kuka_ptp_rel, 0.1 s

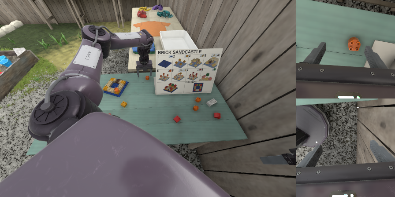R joints 152 54 -142 122 -75 28 101, 402 -280 223, 0 0 -100, 70 -71 0, 110. L joints 96 48 -118 57 -72 15 -33, 564 453 46, 0 1 -100, 73 -68 0, 89. Torso joints 637. Base. Head 39 55. Camera 111 46 597, 44 36 -83, 63 -78 0

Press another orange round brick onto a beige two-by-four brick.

L: PTP_REL {A1 -1.00, A2 -0.25, A3 0.08, A4 -0.42, A5 0.84, A6 -0.07, A7 0.10}
